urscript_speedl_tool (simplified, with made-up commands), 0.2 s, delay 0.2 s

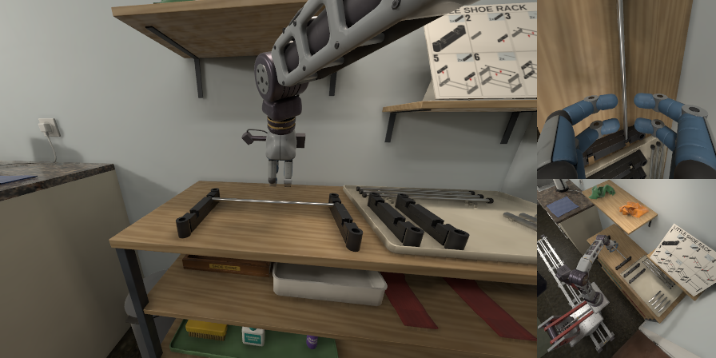R 35 149 470, 5 90 44, 11 -44 89, 19, tips 18 -18 130, 18 17 131, -18 18 130, -18 -17 130. Base. Head 7 18. Camera 271, 0 31 95, 100 0 0

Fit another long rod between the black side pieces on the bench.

speedl(in_tool([-0.210, -0.053, -0.062, -0.06, -0.01, -0.02]), a=5)
rq_move(216)
set_thumb([0.000, 0.000, 0.000])
set_index([0.000, 0.000, 0.000])
set_middle([0.000, 0.000, 0.000])
set_ring([0.000, 0.000, 0.000])
set_base([0.000, 0.000, 0.00])
set_head([0.00, 0.00])
